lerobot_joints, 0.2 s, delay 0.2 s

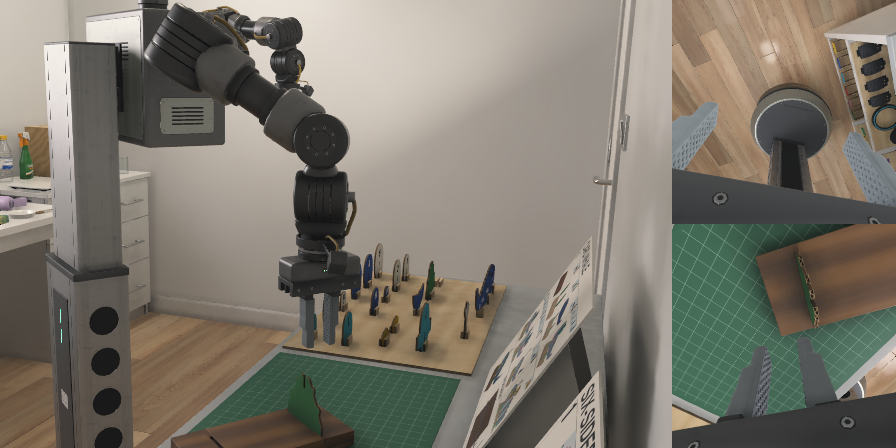R joints 85 127 -119 87 -58 4 -33, -13 -739 137, 0 -1 -100, -99 10 0, 24. L joints 106 24 -99 107 -84 13 172, 500 169 333, 0 0 -100, 0 -100 0, 110. Torso joints 860. Base. Camera -604 -1583 515, 58 79 -20, 81 -59 3
{"right_j1.pos": 85.4, "right_j2.pos": 126.8, "right_j3.pos": -118.8, "right_j4.pos": 87.3, "right_j5.pos": -57.5, "right_j6.pos": 3.9, "right_j7.pos": -33.2, "right_grip.pos": 22, "left_j1.pos": 105.7, "left_j2.pos": 24.5, "left_j3.pos": -99.0, "left_j4.pos": 106.8, "left_j5.pos": -83.6, "left_j6.pos": 13.0, "left_j7.pos": 171.9, "left_grip.pos": 100, "t1.pos": 859.6, "forward.pos": 0.0, "left.pos": 0.0, "turn_left.pos": 0.0}

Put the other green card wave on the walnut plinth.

{"right_j1.pos": 88.9, "right_j2.pos": 122.7, "right_j3.pos": -116.9, "right_j4.pos": 102.9, "right_j5.pos": -62.7, "right_j6.pos": -5.5, "right_j7.pos": -7.9, "right_grip.pos": 22, "left_j1.pos": 105.7, "left_j2.pos": 24.6, "left_j3.pos": -98.9, "left_j4.pos": 106.8, "left_j5.pos": -83.6, "left_j6.pos": 13.0, "left_j7.pos": 171.9, "left_grip.pos": 100, "t1.pos": 859.0, "forward.pos": 0.0, "left.pos": 0.0, "turn_left.pos": 0.0}
